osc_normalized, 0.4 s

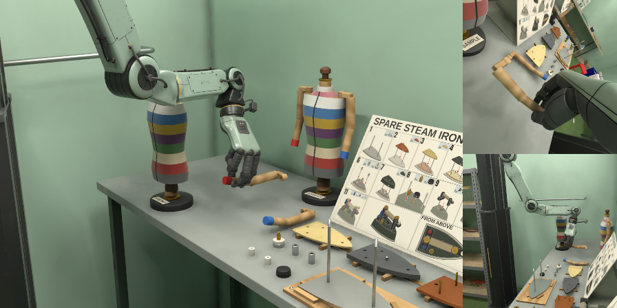R 470 189 103, -27 11 -96, 27 -95 -18, 15, tips 20 38 148, 31 72 150, 7 71 150, -14 51 68. Base. Camera 43 -1259 598, 27 93 -27, 96 -28 -2

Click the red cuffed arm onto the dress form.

[0.046, 0.235, 0.428, 0.129, -0.366, 0.131, 1.00, 0.000, 0.000, 0.000, 0.000, 0.000, 0.000, 0.000, 0.000, 0.000, 0.000, 0.000, 0.000, 0.000, 0.000, 0.000]
